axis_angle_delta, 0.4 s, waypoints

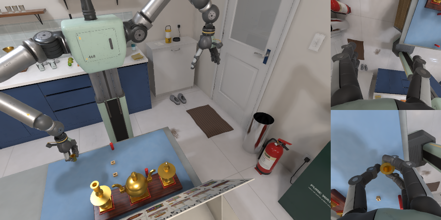R 331 -337 71, 1 0 -100, -96 28 -1, 26, tips 0 -20 145, 23 1 145, 0 24 147, -23 5 146. L 455 471 517, 0 0 -100, 0 -100 0, 126, tips 0 76 145, 23 -74 147, 0 -74 147, -23 -74 147. Base. Camera 1143 -103 906, -70 34 -63, 45 89 -3

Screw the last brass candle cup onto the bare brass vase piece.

right position: 7.0 1.7 3.6; rotation: 0.01 0.00 1.00 26.4; gripper: 1.1; thumb: 0.0 0.8 -0.3; index: 0.0 -0.1 0.0; middle: 0.0 -1.0 -0.3; ring: 0.0 -0.3 -0.1
left position: 0.1 0.0 0.0
base: 0.0 0.0 0.0
